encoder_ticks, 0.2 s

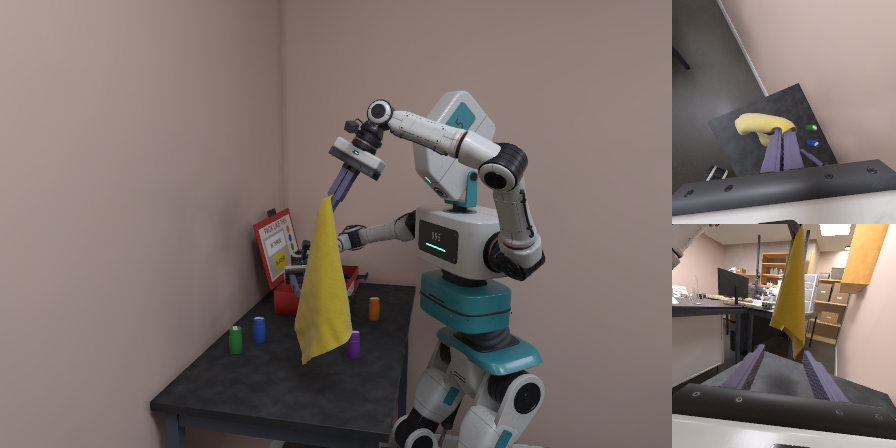R joints 53 62 -64 96 -19 49 -93, 497 -117 199, 18 98 -8, 98 -18 -1, 70. L joints 148 22 -111 73 -57 84 87, 529 102 480, 48 -14 -87, 53 -74 41, 2. Torso joints 323. Base. Camera 944 1191 669, -37 -91 -19, -93 37 0
2649,2749,1325,3135,1830,2605,995,70,3728,2300,784,2880,1404,3000,3039,2,323,0,0,2048

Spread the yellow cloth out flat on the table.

2649,2749,1325,3135,1830,2605,995,70,3724,2299,794,2884,1388,3004,2969,0,323,0,0,2048
